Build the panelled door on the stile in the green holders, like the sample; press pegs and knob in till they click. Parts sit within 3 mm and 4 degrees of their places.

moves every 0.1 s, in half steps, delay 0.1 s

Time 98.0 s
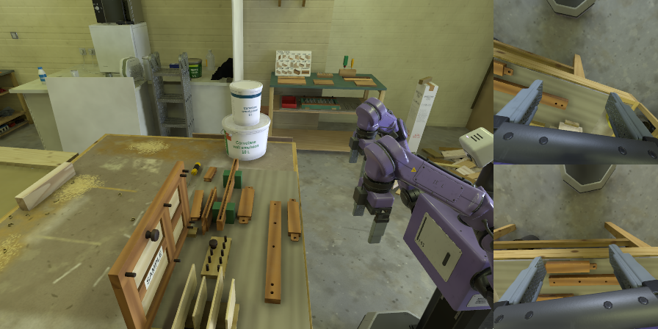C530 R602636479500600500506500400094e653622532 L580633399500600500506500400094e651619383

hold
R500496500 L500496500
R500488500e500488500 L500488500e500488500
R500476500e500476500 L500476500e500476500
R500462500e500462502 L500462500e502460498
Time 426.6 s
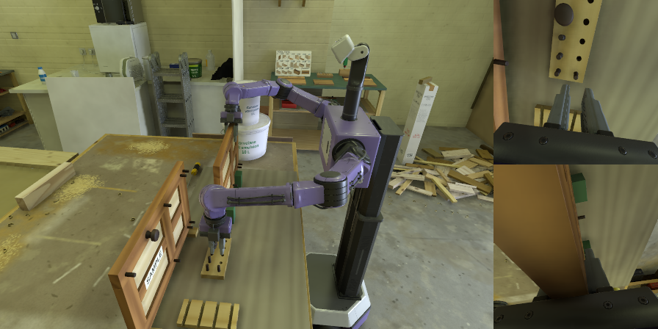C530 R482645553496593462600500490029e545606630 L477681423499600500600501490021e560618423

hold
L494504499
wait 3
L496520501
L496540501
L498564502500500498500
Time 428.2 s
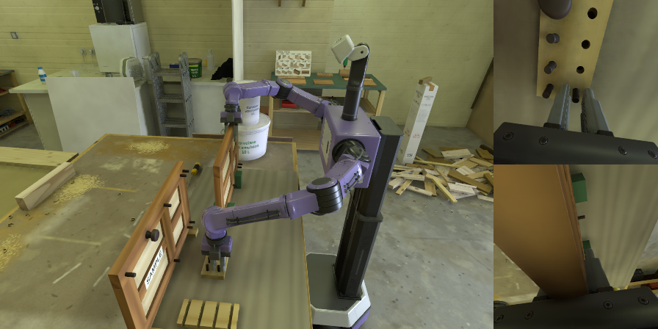C530 R482645553496593462600500490029e545606630 L477702423500600500600500490021e557625424

L496504499500500500480
hold
hold
hold
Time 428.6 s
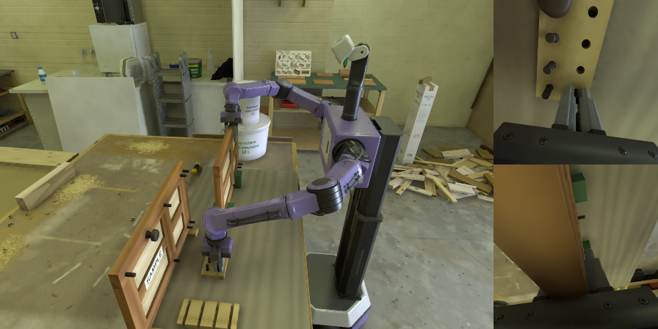C530 R482645553496593462600500490029e545606630 L477703423500600500600500490009e557625424

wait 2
L496484501
L496464501
L496444501
L497436506498502500500
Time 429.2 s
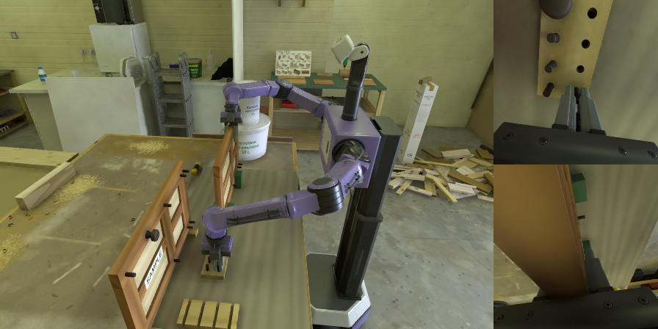C530 R482645553496593462600500490029e545606630 L477700423500600500600500490009e558624424

L506436525494506509500
L513442549489512518500
L524448580487518528500
L528454601486520532500
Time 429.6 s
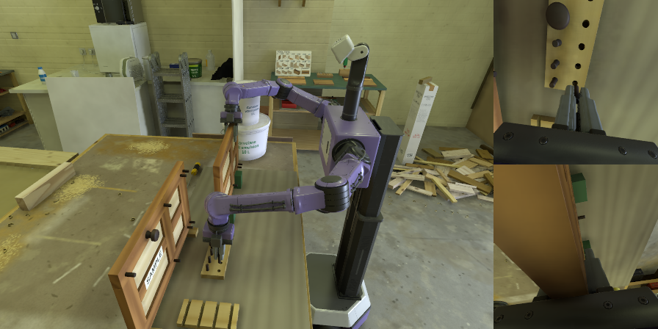C530 R482645553496593462600500490029e545606630 L478690425497600498599503488009e563621421

L530458615486522532500
L529462621484520532500
L526462623484520532500
L526462625486520532500
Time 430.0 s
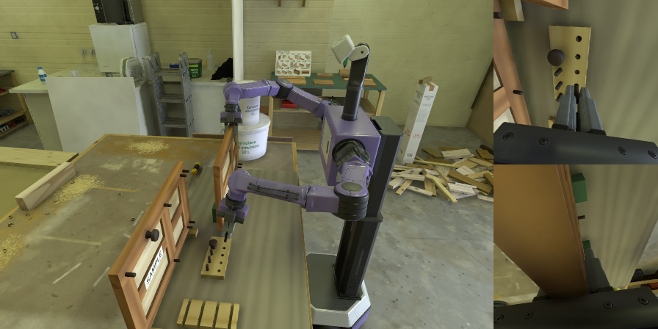C530 R482645553496593462600500490029e545606630 L484681444475596490594522474009e573624416

L524462624486520530500
L522460624486520530500e480482511
L520460626486520530500e464470520
L518460625486520530500e452458530
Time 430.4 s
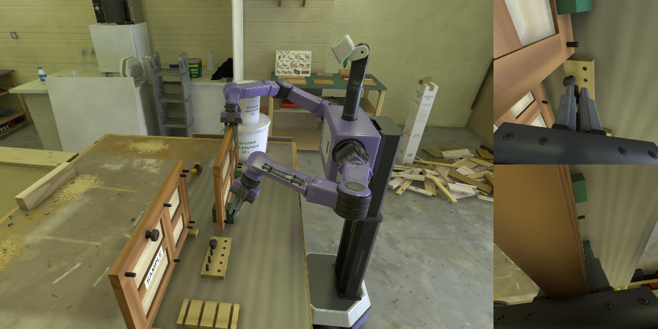C530 R482645553496593462600500490029e545606630 L489674465456589485585536461009e573622416

L515460627486520532500e442446538
L515460627486518532500e434438551
R494526497 L515460627486518532500e427432566
L513458628486518530500e422428583
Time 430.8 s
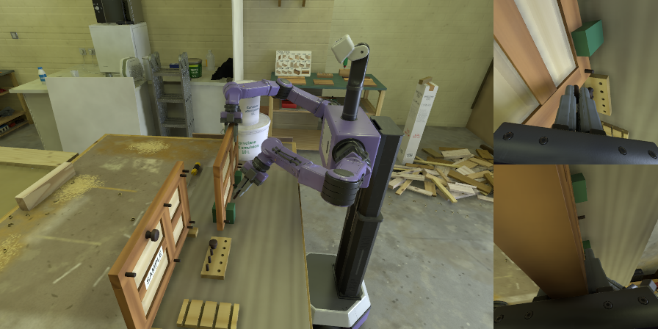C530 R482645553496593462600500490029e545606630 L492666487439577483572547449009e564614422

L513458628486518530500
L511458628486518530500
L513458628488518530500
L513458630488518530500
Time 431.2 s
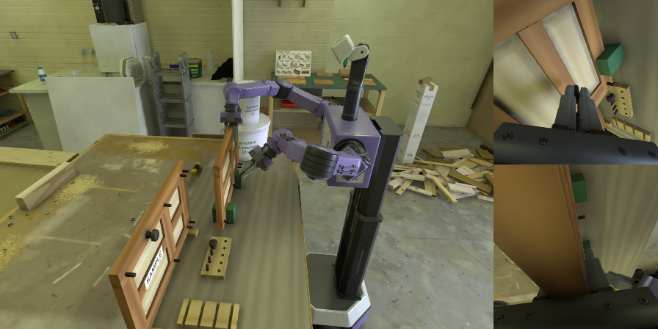C530 R482645553496593462600500490029e545606630 L495659509424563484557554438009e551601438

L513460630488518530500
L511460630486518530500e470448641
L513460630486518530500e480458641
L512460632488518530500
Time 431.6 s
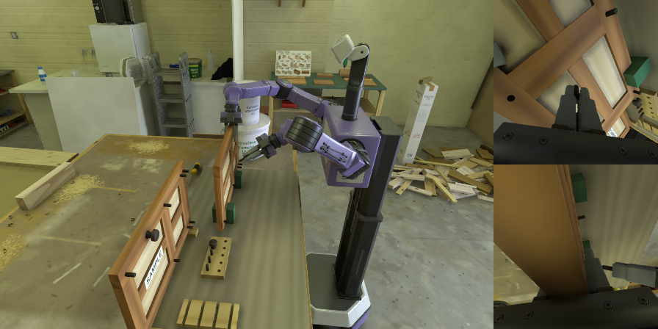C530 R482645553496593462600500490029e545606630 L498652528414549488543557430009e543590461

L512460632488518530500
L512462632488518530500
L512462634488518530500
L510464634488518530500
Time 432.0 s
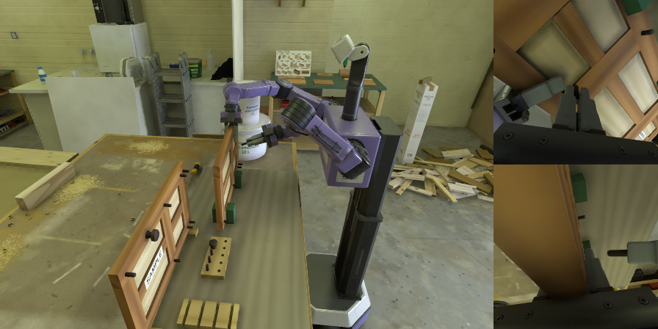C530 R482645553496593462600500490029e545606630 L501644553405530495522558421009e543584485

L508466636488518530500
L502468631488520530500
L492472612489518528500e525516584
L478478587489516524500e506524556
